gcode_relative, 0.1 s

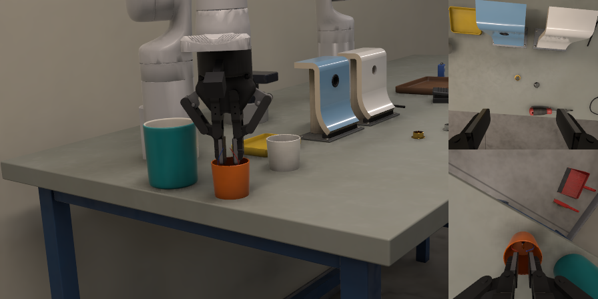R 279 -468 872, 0 0 -100, -91 -42 0, 13. L 376 -5 1077, 0 0 -100, 0 100 0, 85. Camera 824 -1249 1092, -56 79 -23, 82 57 -5

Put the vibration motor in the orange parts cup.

T1 G91 G1 X0.0 Y-1.0 Z22.5 A0.0 B0.0 C0.0 S50.0
T2 G91 G1 X0.0 Y-0.1 Z0.0
